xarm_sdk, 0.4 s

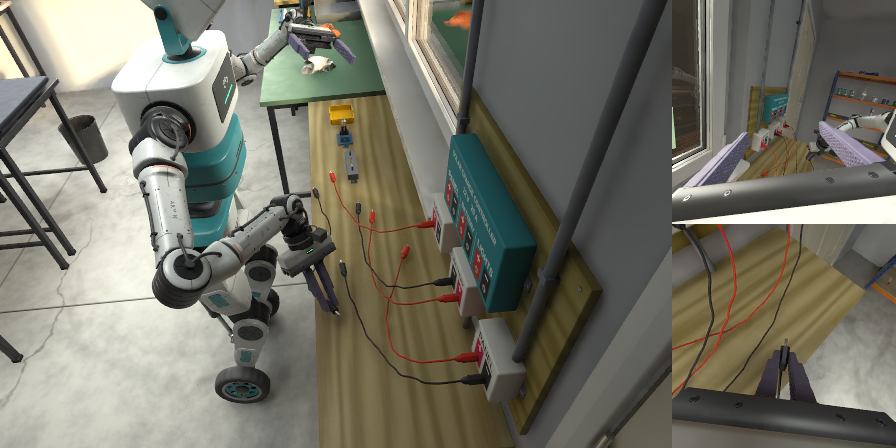R 368 -366 77, 30 -36 -88, -77 -64 0, 16. L 396 176 456, 38 -92 -7, -87 -39 32, 128. Base. Camera 448 -1023 948, -5 73 -68, 100 0 -7
right.set_servo_cartesian([368.1, -366.0, 77.1, 179.9, -28.0, -50.5])
right.set_gripper_position(106)
left.set_servo_cartesian([395.8, 176.4, 456.3, 102.5, -71.1, 10.9])
left.set_gripper_position(850)
base.move(0.0, 0.0, 0.0)

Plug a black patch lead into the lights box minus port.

right.set_servo_cartesian([433.3, -307.3, 117.7, 180.1, -28.4, -28.9])
right.set_gripper_position(0)
left.set_servo_cartesian([395.8, 176.4, 456.3, 102.5, -71.1, 10.8])
